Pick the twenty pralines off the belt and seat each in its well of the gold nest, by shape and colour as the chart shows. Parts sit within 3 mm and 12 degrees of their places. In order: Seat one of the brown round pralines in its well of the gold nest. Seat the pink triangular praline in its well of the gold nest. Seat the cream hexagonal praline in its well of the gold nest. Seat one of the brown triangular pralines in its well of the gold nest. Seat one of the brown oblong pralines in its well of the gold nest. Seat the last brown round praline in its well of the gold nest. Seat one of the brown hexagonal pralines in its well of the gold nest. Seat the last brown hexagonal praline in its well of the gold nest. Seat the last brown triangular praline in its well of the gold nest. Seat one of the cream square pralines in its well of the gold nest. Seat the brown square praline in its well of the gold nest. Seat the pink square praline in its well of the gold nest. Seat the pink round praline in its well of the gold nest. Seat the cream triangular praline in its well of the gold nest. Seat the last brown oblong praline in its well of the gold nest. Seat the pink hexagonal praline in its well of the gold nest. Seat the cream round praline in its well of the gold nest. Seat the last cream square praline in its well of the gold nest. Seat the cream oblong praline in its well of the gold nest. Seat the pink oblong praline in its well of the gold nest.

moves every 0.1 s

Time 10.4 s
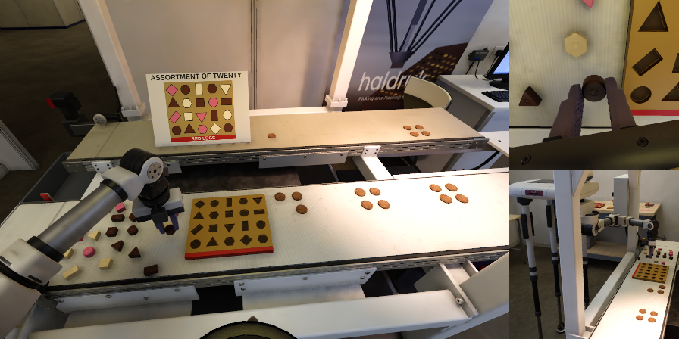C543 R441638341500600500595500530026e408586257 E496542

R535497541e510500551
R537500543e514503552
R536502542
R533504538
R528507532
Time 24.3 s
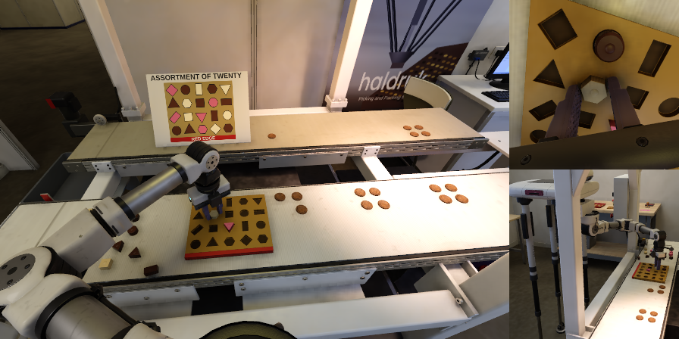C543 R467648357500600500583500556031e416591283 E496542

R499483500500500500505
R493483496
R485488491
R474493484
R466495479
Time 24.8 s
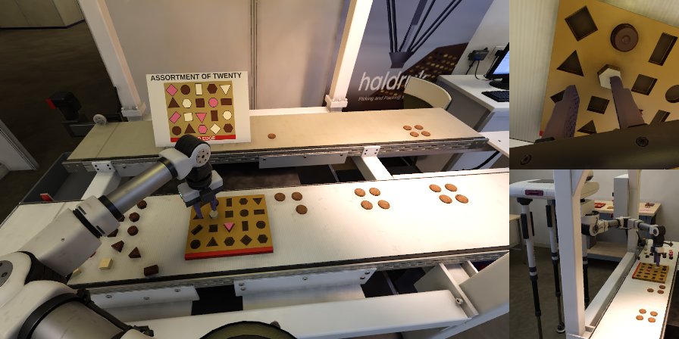C543 R461641354500600500583500556036e413588277 E496542

R459496475e487500459
R455497473e488502454
R453498471e491502454
R453499471500500500500
R454502471
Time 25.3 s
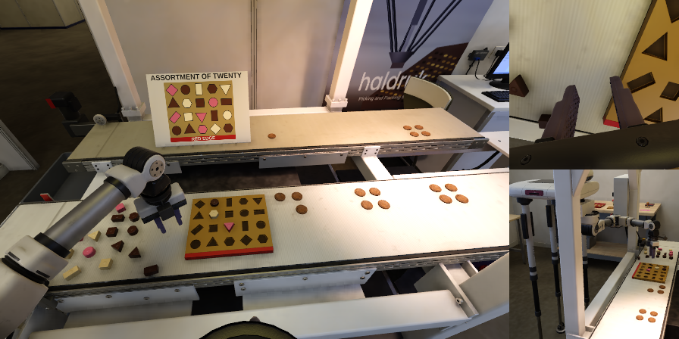C543 R438639340500600500583500556036e407588255 E496542

R455504472
R458505475
R464506478
R474509484
R482511489
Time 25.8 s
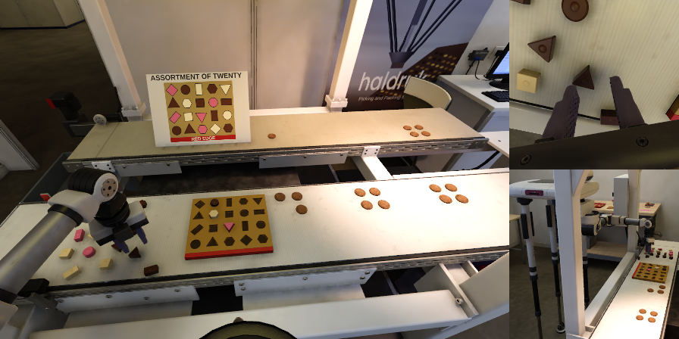C543 R419642328500600500583500556036e407588238 E496542

R491508494
hold
hold
hold
hold
hold
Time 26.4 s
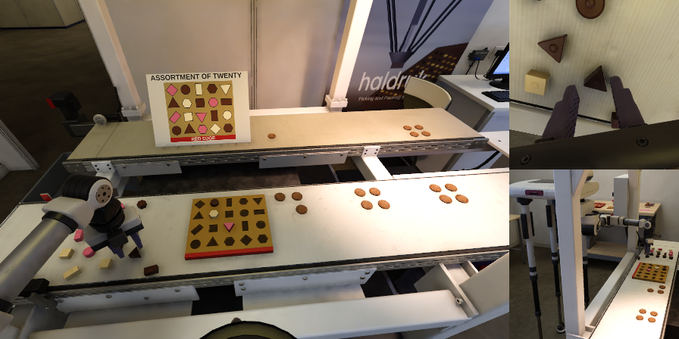C543 R415644326500600500583500556036e408589236 E496542

R500505500
R500510500
R499513500
R499512500
R500507500
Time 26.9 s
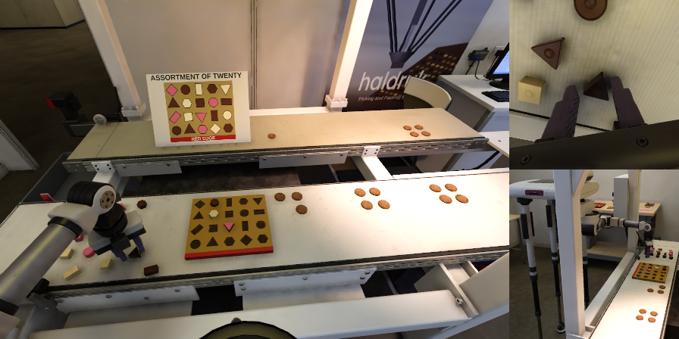C543 R415649326500600500583500556036e408591236 E496542

hold
hold
R500500500500500500488
hold
hold
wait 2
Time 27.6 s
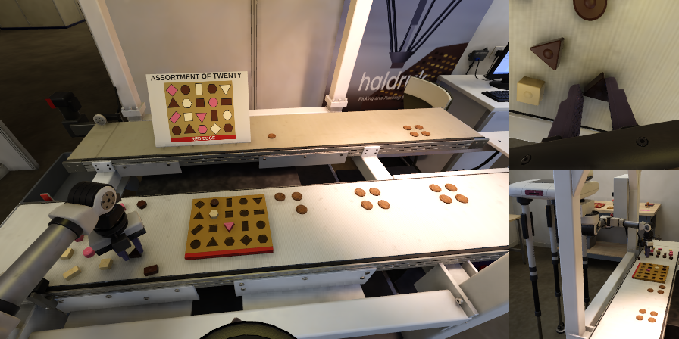C543 R415649326500600500583500556027e408591236 E496542

hold
R500494500e500501500
R500483500500500500496
R504478500
R511480501
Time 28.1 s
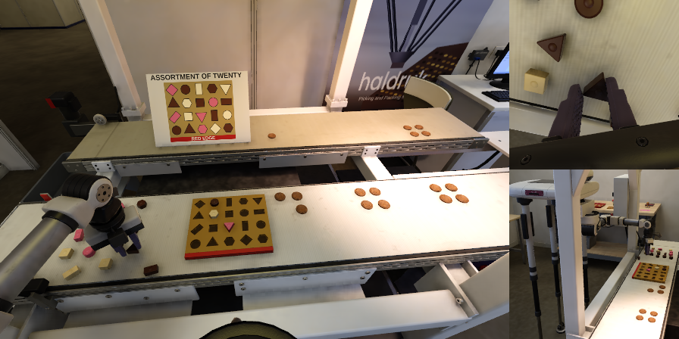C543 R416643326500600500583500556027e408589236 E496542

R520486503
R530490505
R539492506
R545494506
R547497506e499501520
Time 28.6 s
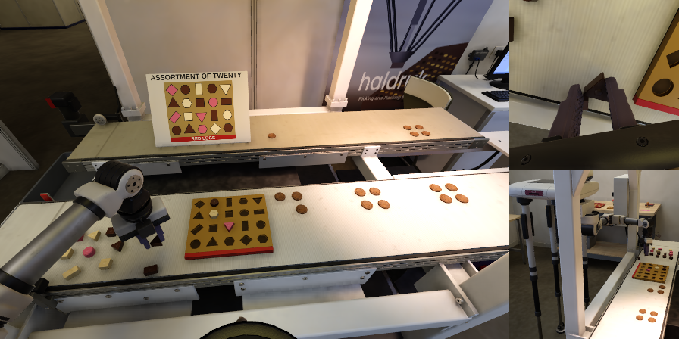C543 R435638329499600500583501556027e407586242 E496542

R547499507e500504524
R548501507e501503528
R548502507e502501531
R545504506e503505530
R540505506
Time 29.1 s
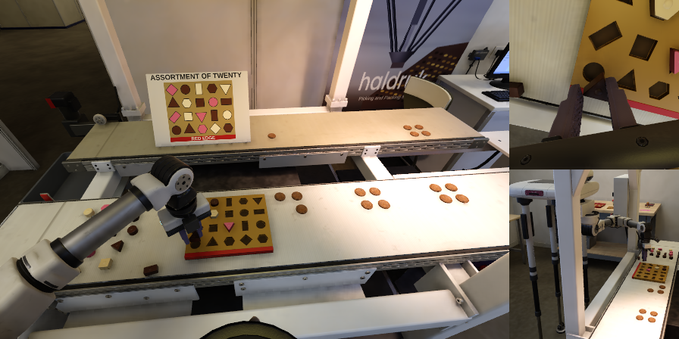C543 R460639332500600500583500556027e408588257 E496542

R532507504
R523510503500499500500
R513509502
R506505501
hold
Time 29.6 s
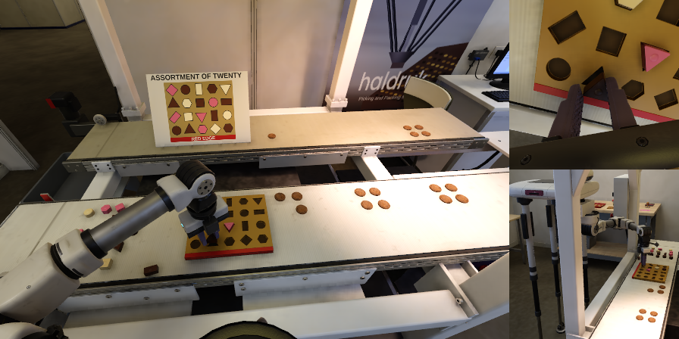C543 R468643333500600500582501557027e409590265 E496542

hold
hold
R499504500500501499500
R499508500
R500511499500501500500
R500511499500501501515
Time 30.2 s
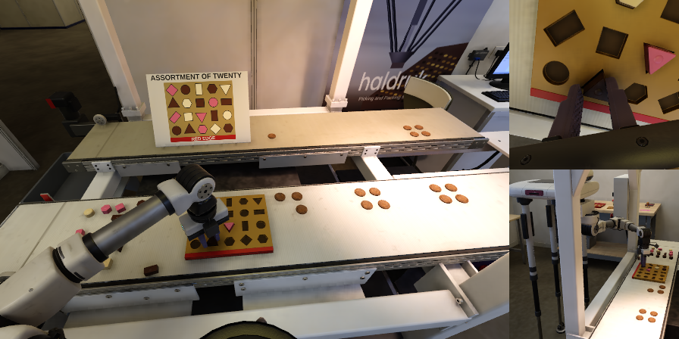C543 R468646333500600500583500556027e409591264 E496542

R500507500500500500505
hold
hold
hold
hold
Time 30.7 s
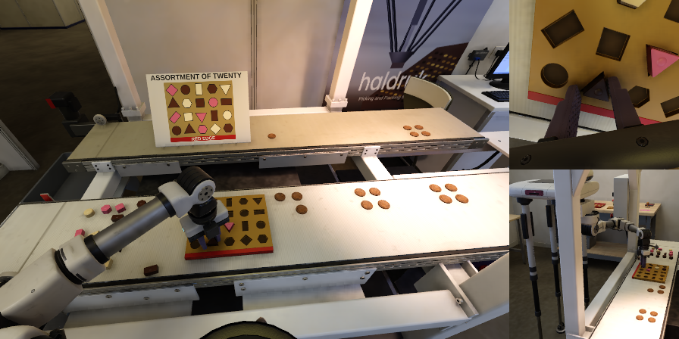C543 R468647333500600500583500556032e409592264 E496542

R500499500
R500491500
R499483500500500500510
R494483497500502500500
R486488493500503500500
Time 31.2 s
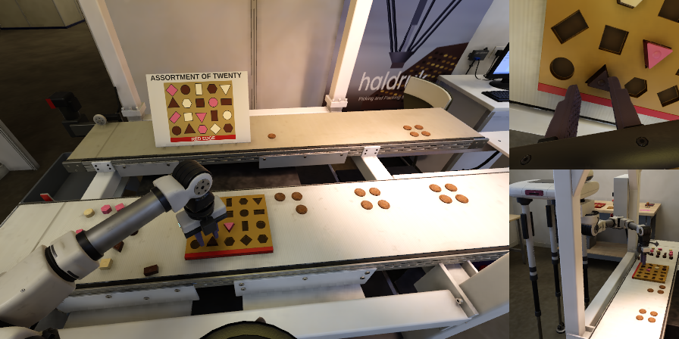C543 R466642332500600500584500554032e409589263 E496542

R477493489500505500500
R470495485500507500500
R464497482500509500500e497499462
R460498480500510500500e499501459
R459500480500510500500e500501457
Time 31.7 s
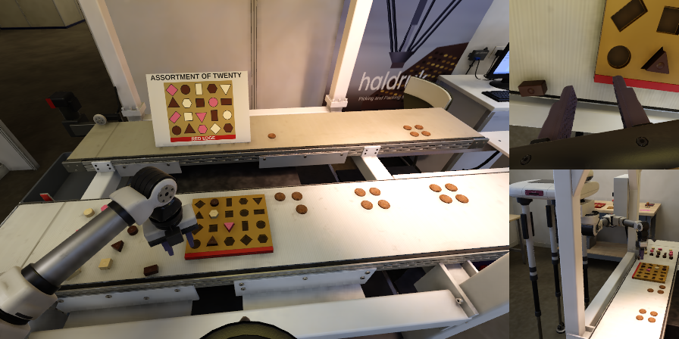C543 R451640325500600500590500543042e407588246 E496542

R459501480500509500500e502500459
R463504481500508501500e504502467
R469507484500508501500e504502472
R477511489500506500500
R484512493500504500500
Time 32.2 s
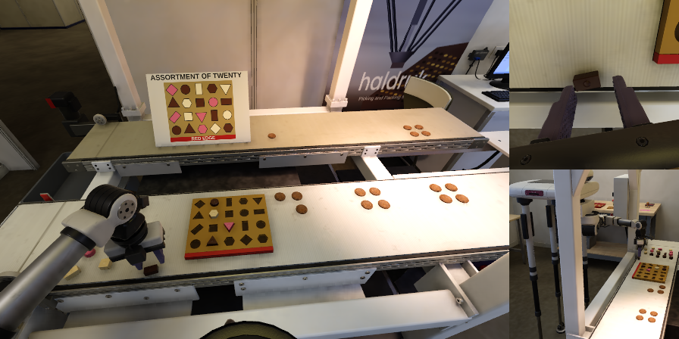C543 R432643316500600500596500529042e409589229 E496542

R492508496
hold
hold
R500500500
R500501500
R500505500
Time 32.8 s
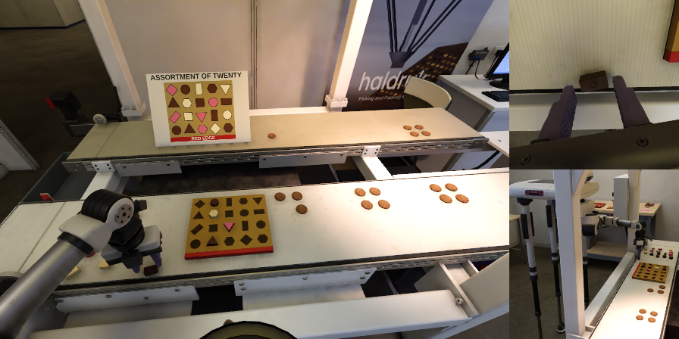C543 R431645315500600500596500528042e409590227 E496542

R500509499
R500511499
R500511500
R500507500
hold
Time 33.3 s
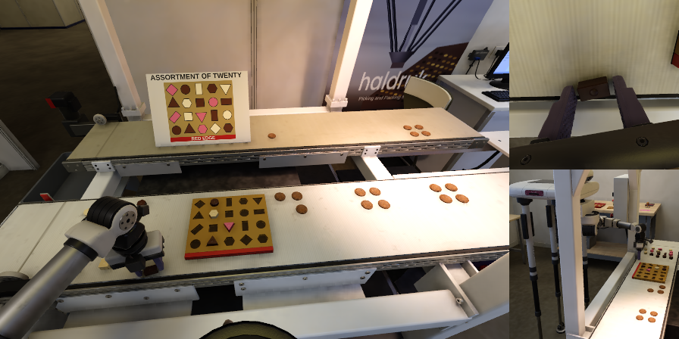C543 R431649315500600500596500528042e409592227 E496542

hold
R500500500500500500488
hold
hold
hold
R500494500
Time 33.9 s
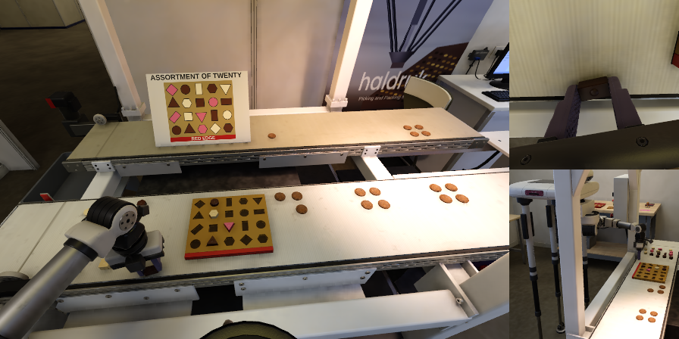C543 R431649315500600500596500528033e409592227 E496542

R500484500
R503478502500500500496
R510481507
R520487514500502500500
R530491520500503500500e495497531
